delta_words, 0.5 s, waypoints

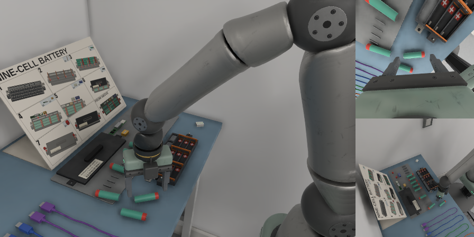R -39 535 487, 0 100 0, 96 0 28, 81. Camera 1379, 4 54 84, 100 -8 0

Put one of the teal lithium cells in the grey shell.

R left 1 down 18
